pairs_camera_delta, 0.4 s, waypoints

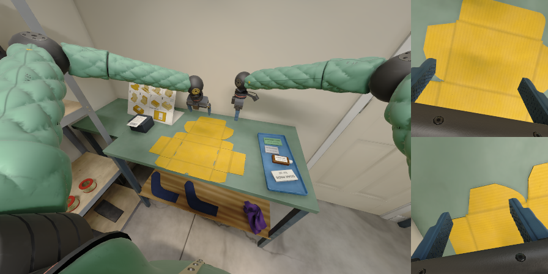R 196 -136 849, 0 75 67, -30 64 -71, 76. L -34 -157 846, 10 44 89, 96 21 -21, 110. Base. Head 17 41. Camera 1445, 0 -75 -67

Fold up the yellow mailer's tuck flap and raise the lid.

R: position x=-78 y=-15 z=+72 rotation rx=-1.5 ry=-0.2 rz=+0.3 | L: position x=+15 y=+76 z=+85 rotation rx=+2.0 ry=+1.3 rz=-0.8 | base forward=+0 left=+0 turn_left=+0.0
